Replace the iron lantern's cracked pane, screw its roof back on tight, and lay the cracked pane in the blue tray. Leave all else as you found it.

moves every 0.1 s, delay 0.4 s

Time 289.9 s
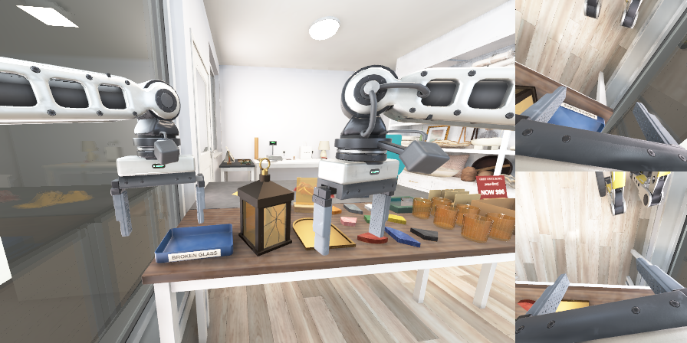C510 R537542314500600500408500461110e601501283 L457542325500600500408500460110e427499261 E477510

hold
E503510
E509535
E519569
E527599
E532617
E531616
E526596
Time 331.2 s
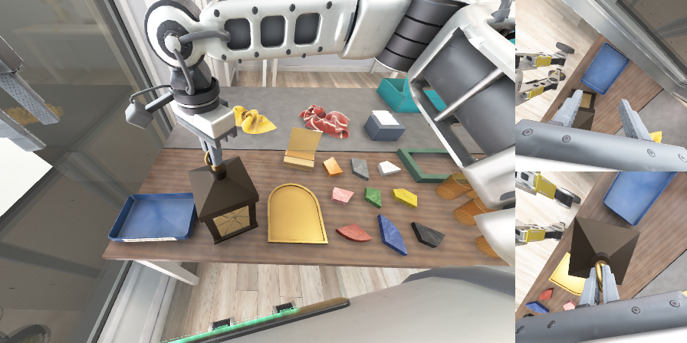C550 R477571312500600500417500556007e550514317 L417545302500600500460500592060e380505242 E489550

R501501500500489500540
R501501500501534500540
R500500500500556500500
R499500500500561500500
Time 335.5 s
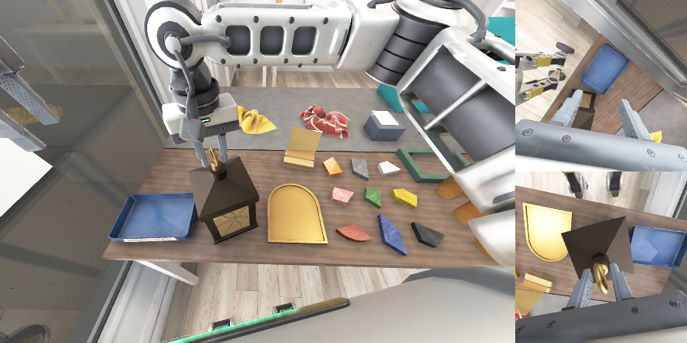C550 R477571312500600500404500472045e549519317 L417545302500600500460500592060e380505242 E489550

R500500500500561500500
R500500500500561500500
R500500500500561500500
R500500500500561500500
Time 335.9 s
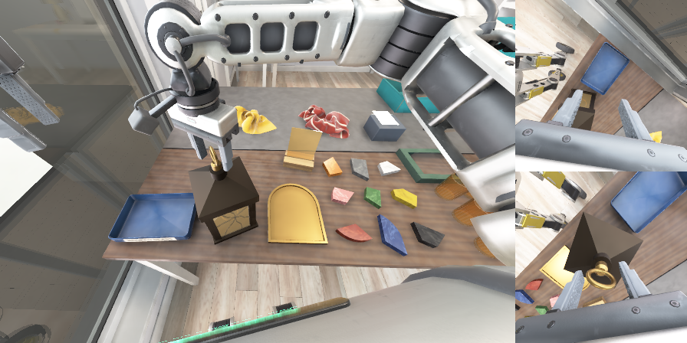C550 R477571312500600500413500549058e549516317 L417545302500600500460500592060e380505242 E489550

R500500500500560500472
R500500500501560500500e499487496
R500500500501553500460
R500500499500516500470
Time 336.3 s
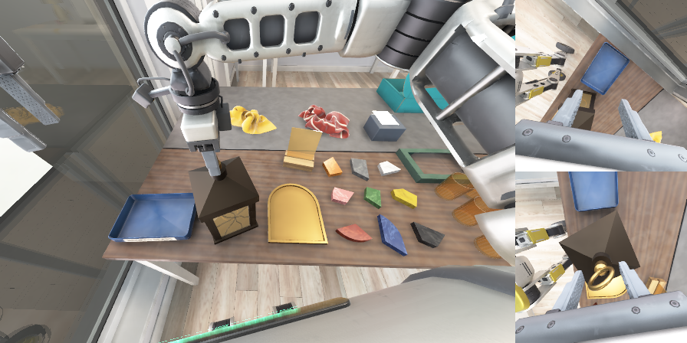C550 R477571312500600500495500600058e549513316 L417545302500600500460500592060e380505242 E489550

R500500500500476500500
R501502500499455499500
R501502500500450499500
R501502500500450499500
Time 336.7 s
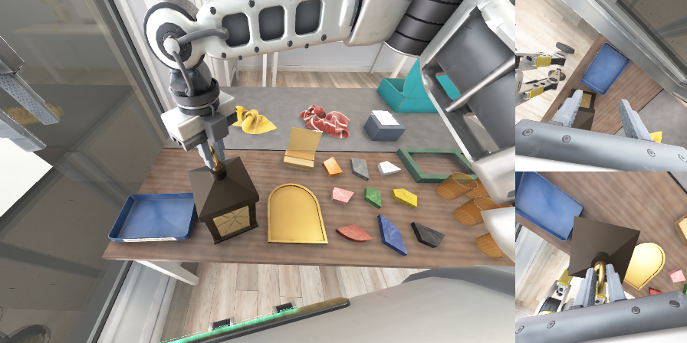C550 R477571312500600501572499570016e549508315 L417545302500600500460500592060e380505242 E489550

R501502500500450499500
R501502500500450499500
R501502500500450499500
R501501500500450499500e500504501
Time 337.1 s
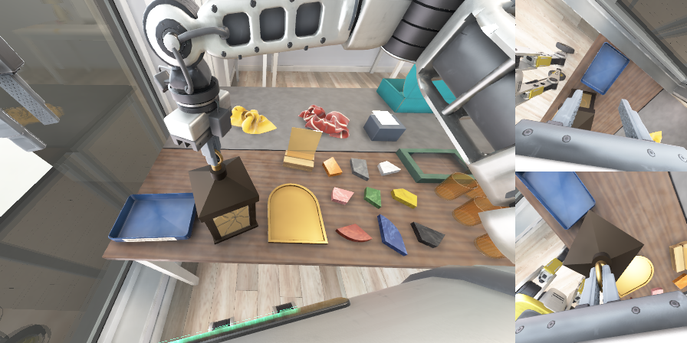C550 R477570312500600500530500595007e549511316 L417545302500600500460500592060e380505242 E489550

R501500500500453499500
R500499500500470500500
R500499500500489500500
hold
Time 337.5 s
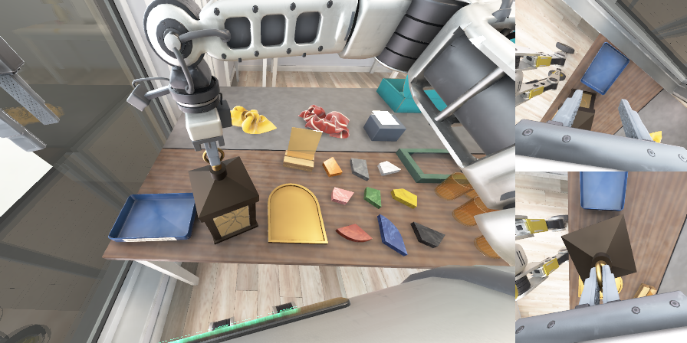C550 R477570312500600500460500592006e550514316 L417545302500600500460500592060e380505242 E489550

hold
R500488500
R502478500
R510482500
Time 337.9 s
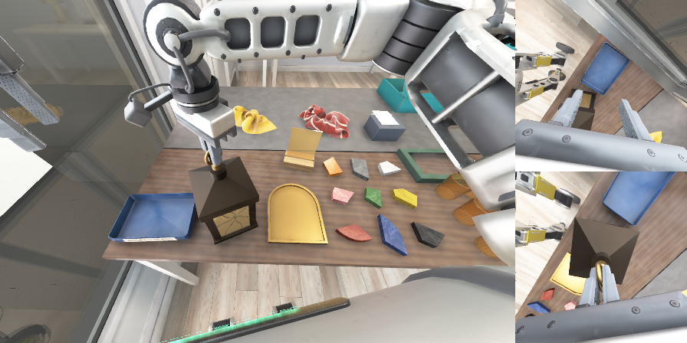C550 R477570312500600500424500565006e549515317 L417545302500600500460500592060e380505242 E489550

R519494500
R532507500
R543517500
R550524500
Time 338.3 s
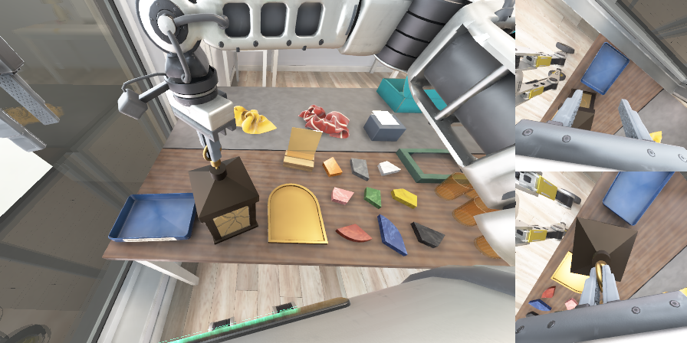C550 R478566312500600500424500565006e550513316 L417545302500600500460500592060e380505242 E489550

R553527501
R553529500e553513487
R552529500e550514483
R551530500e550517479
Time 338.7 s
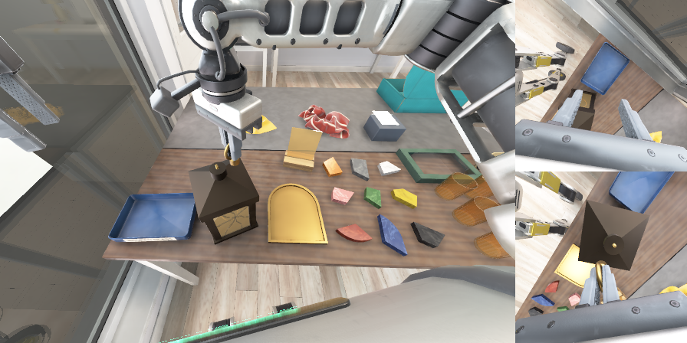C550 R490567312500600500424500565006e563515316 L417545302500600500460500592060e380505242 E489550

R551531500e547519475
R551532500e546516470
R550533500
R549534500
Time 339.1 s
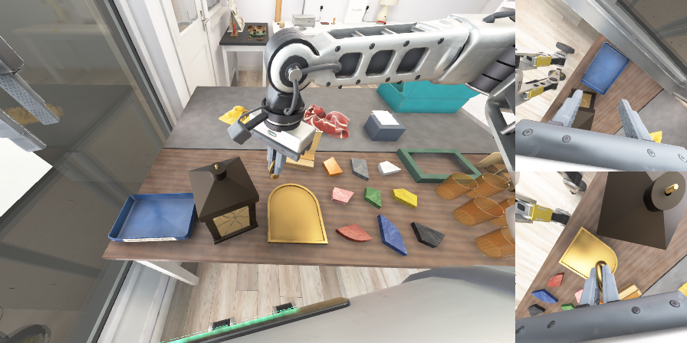C550 R513580313500600500424500565006e585521311 L417545302500600500460500592060e380505242 E489550

R548535500
R547537500
R545538501
R542541501
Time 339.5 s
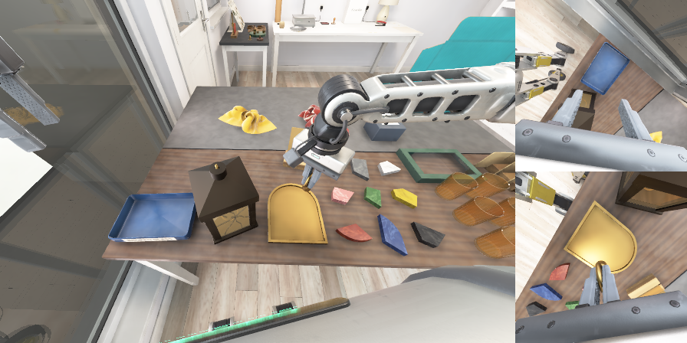C550 R532592313500600500424500565006e605529299 L417545302500600500460500592060e380505242 E489550

R536543500
R524542500
R511538500e497506505
R503529500e494505510
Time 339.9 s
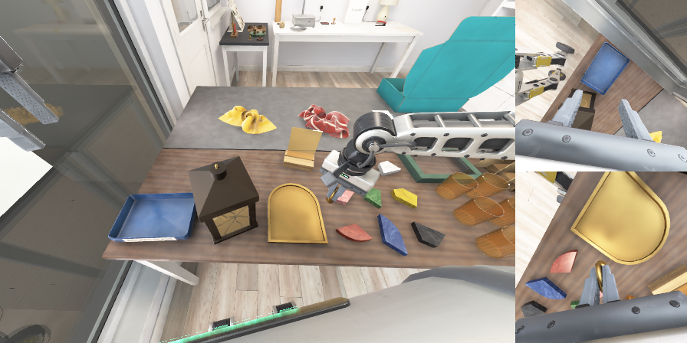C550 R553607313500600500424500565006e618534284 L417545302500600500460500592060e380505242 E489550

R500520500
R500509501501500500500
R500502500501500500525
R500501500
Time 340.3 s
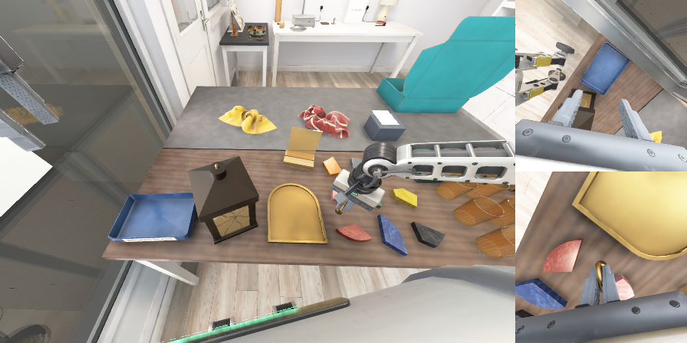C550 R566625313500600500424500565006e620538280 L417545302500600500460500592060e380505242 E489550

hold
hold
hold
hold
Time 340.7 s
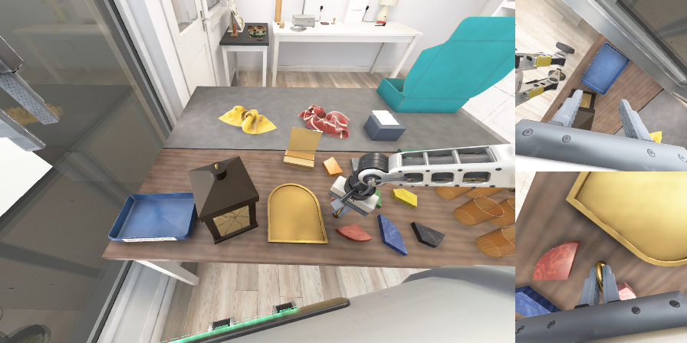C550 R566632313500600501424499565021e619539282 L417545302500600500460500592060e380505243 E489550

R500487500
R500473500500500500503
R498459500
R495451500499500500503
R487447500
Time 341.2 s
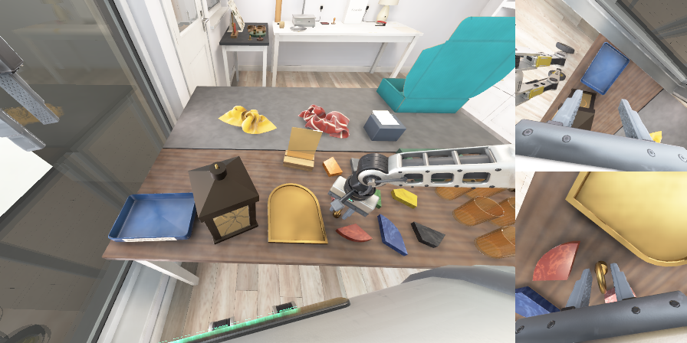C550 R566632313500600501424500565031e619539282 L417545302500600500460500592060e380505242 E489550

R477447499500501500504
R468450499
R461455500499501500505e482486531 Le500500501
R455460500
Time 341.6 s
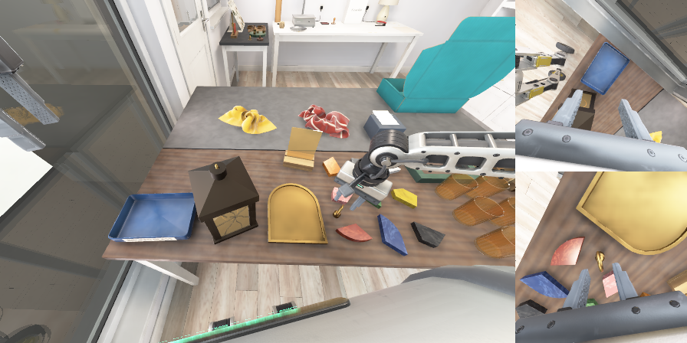C550 R564614313500600501424500565038e622535277 L417545302500600500460500592060e380505242 E489550

R451464500500500500506
R448469500500501500500
R446472500500501500505
R445475500e451482537
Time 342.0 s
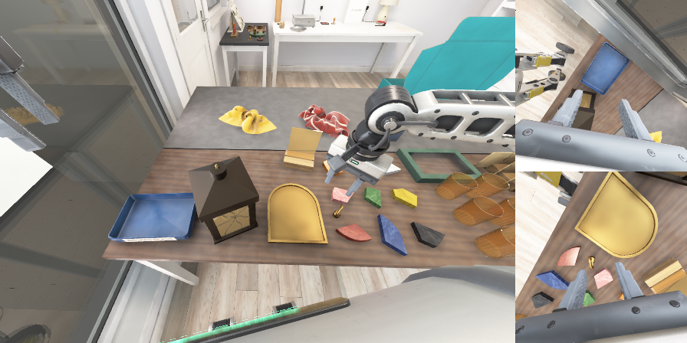C550 R550593313500600500425500566047e618531284 L417545302500600500460500592060e380505243 E489550

R444478500e449482532
R443481500500501501500e445485527
R442483500e444488522
R442485500e443487516
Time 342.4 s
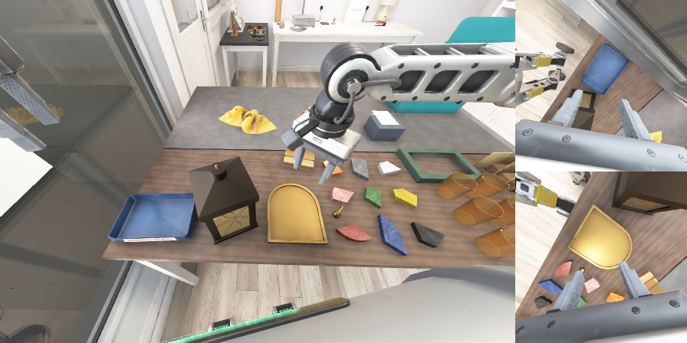C550 R528580313500600501426500567058e602524302 L417545302500600500460500592060e380505242 E489550

R442487500500501500500
R446491500
R453495499
R466501500500500501500
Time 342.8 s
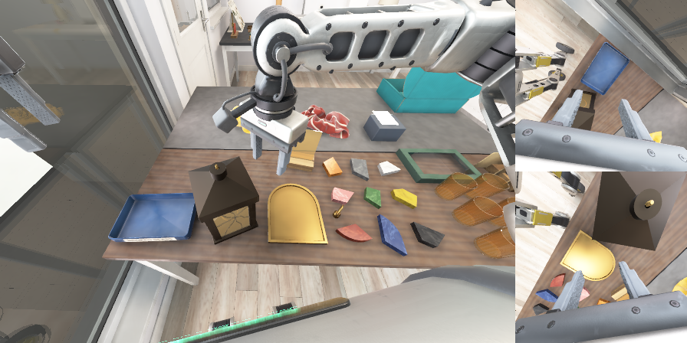C550 R503572312500600500427500568058e578517313 L417545302500600500460500592060e380505242 E489550

R478505501
R490504501
hold
hold
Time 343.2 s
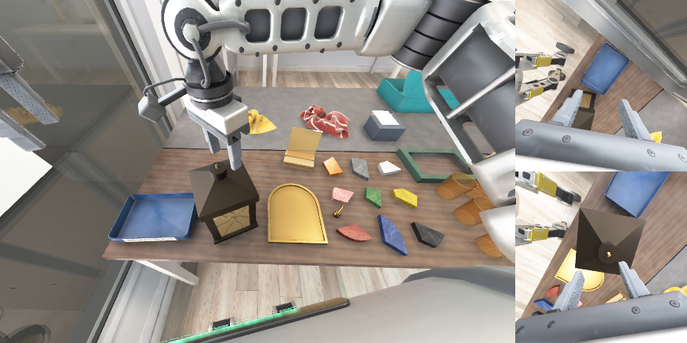C550 R483568312501600500427501569058e555514316 L417545302500600500460500592060e380505243 E489550

hold
hold
R500509500
R501517501
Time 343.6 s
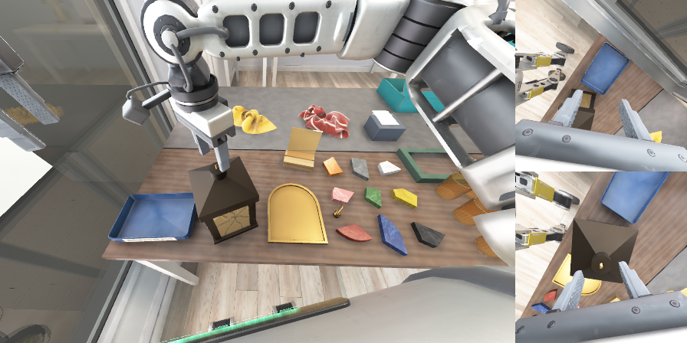C550 R477570312500600500427500569058e549514316 L417545302500600500460500592060e380505243 E489550

R501522501
R501521501
R500517500
R500511500500500500460
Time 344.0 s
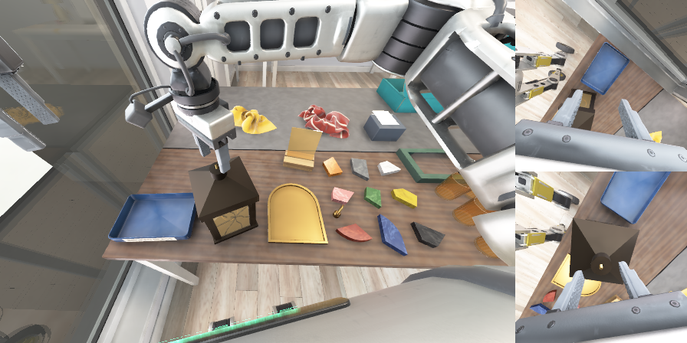C550 R477571312500600500427500569058e549515317 L417545302500600500460500592060e380505243 E489550

R500505500500500500460
R500501500500500500460
R500499500500500500490
R500499500500500500490
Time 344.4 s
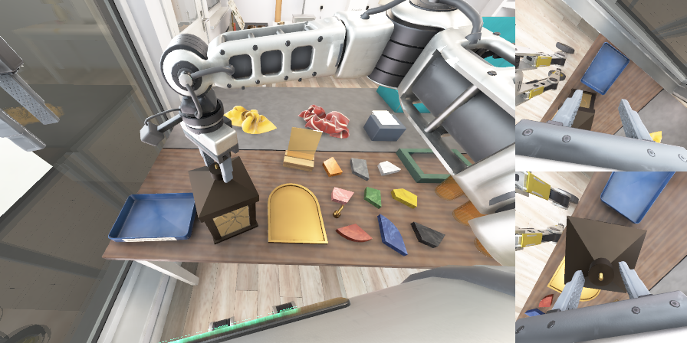C550 R478580313500600500427500569058e549520317 L417545302500600500460500592060e380505243 E489550

R500499500500500500490
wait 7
R500486500
R500471500
R500457500
R500450501500501500500
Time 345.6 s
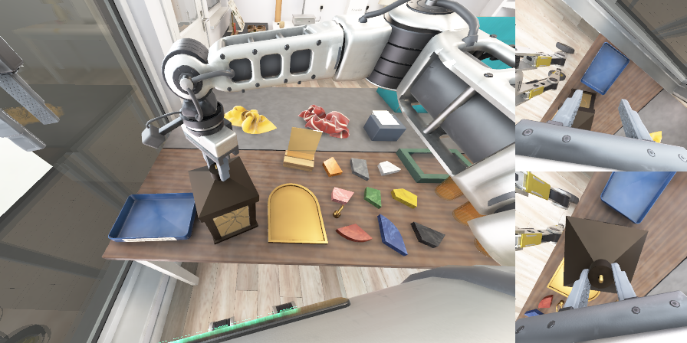C550 R478581312500600500427500569035e549520318 L417545302500600500460500592060e380505243 E489550

R502451507500502500500
R505458516500504500500
R510469533500506500500
R515478547500508500500
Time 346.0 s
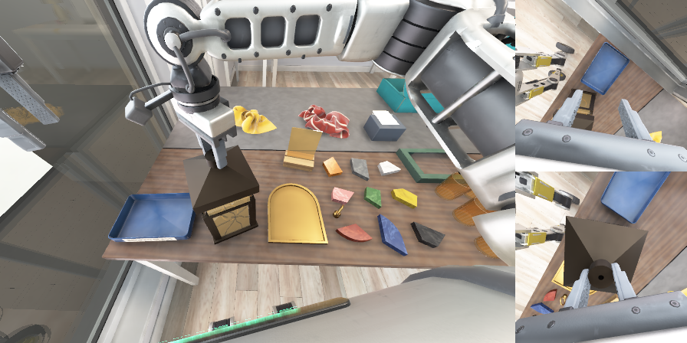C550 R478567313500600500427500569035e550515317 L417545302500600500460500592060e380505243 E489550

R518493555500509500500e507499500
R518506557501509500500
R517519555501509500500
R516529551500509500500
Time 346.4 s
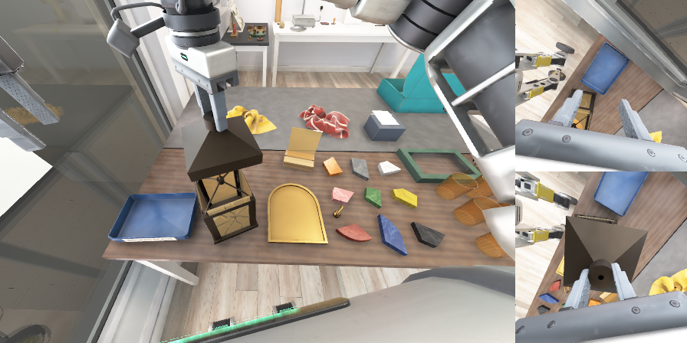C550 R481551323500600500432500574035e551508315 L417545302500600500460500592060e380505243 E489550

R514539545500509500500
R512546539501508500500
R509552532501507499500
R507556527501507499500
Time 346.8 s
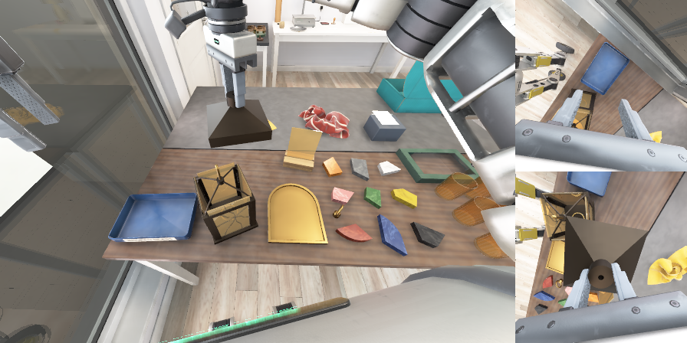C550 R488555346500600500443500582035e552510315 L417545302500600500460500592060e380505243 E489550

R505559521501506500500
R504560515501505500500
R502561510500505500500
R501561507500504500500
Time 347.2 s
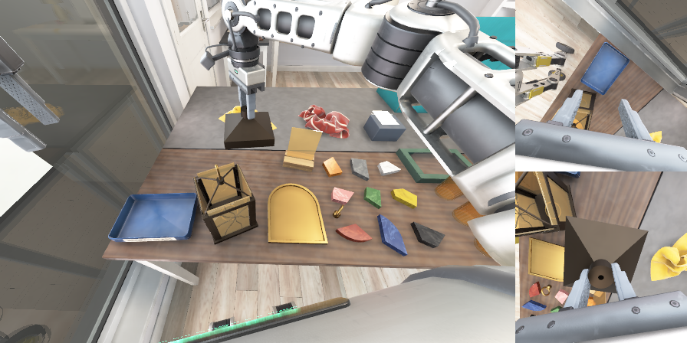C550 R493575362501600499453501588035e550520318 L417545302500600500460500592060e380505242 E489550

R500555503501503500500
R500547501501502500500
R500534500
R499522499
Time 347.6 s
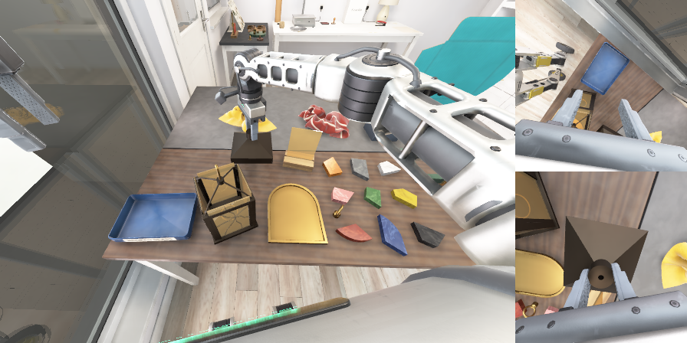C550 R495598368501600500460501592035e545534318 L417545302500600500460500592060e380505242 E489550

R499510500
R499503499500500500523
R500499500
hold
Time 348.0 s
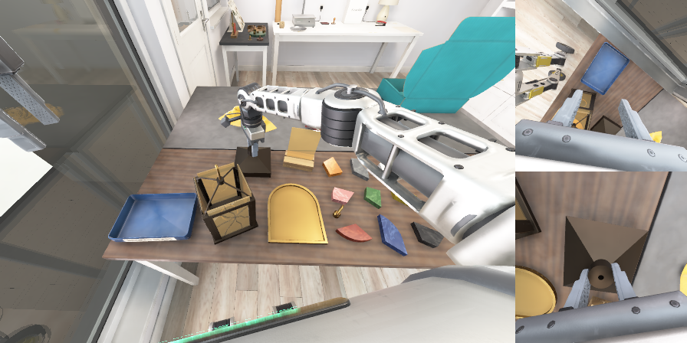C550 R495619369501600500463500593035e540545316 L417545302500600500460500592060e380505242 E489550

hold
hold
hold
hold
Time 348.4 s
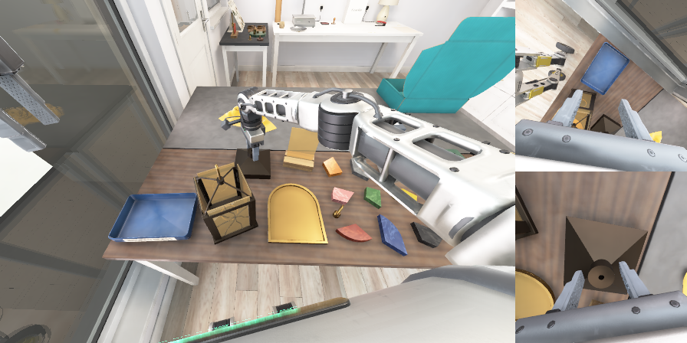C550 R495621369501600500463500593058e538547315 L417545302500600500460500592060e380505243 E489550

hold
R500501500
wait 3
L508504490499500500496
L517510479499500500488
L527516471
L536521468500500500491e499500497
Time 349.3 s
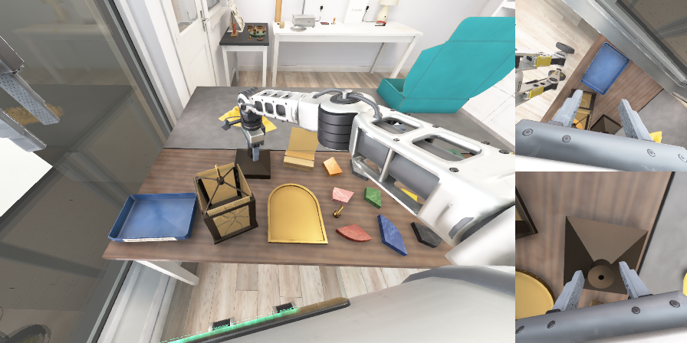C550 R495621369501600500463500593058e538547315 L417545302500600500460500592060e380505243 E489550

L544525470e503495505
L549527474500500499490e509491516
L552530482
L553531490500500499495
